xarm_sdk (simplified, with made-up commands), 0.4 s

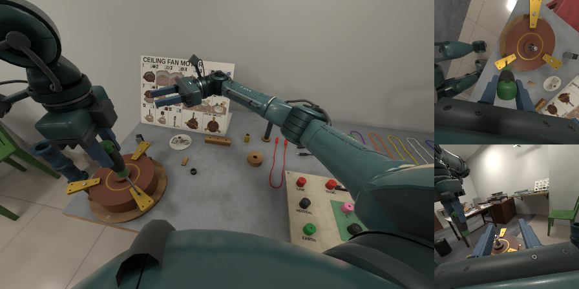R 578 5 253, -14 99 0, 99 14 1, 48. L 383 113 253, 1 0 -100, 97 -23 1, 32. Base. Head -18 46. Camera 105 -26 505, 66 -22 -72, -32 -95 0
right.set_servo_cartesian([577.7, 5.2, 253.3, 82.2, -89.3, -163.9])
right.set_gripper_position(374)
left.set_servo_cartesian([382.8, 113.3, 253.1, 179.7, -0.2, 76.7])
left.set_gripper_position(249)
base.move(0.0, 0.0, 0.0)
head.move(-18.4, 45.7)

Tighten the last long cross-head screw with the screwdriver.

right.set_servo_cartesian([578.3, 5.1, 252.9, 80.2, -89.3, -162.0])
left.set_servo_cartesian([383.8, 111.7, 251.1, 179.8, -0.2, 19.9])
left.set_gripper_position(2)
base.move(0.1, 0.1, 0.0)
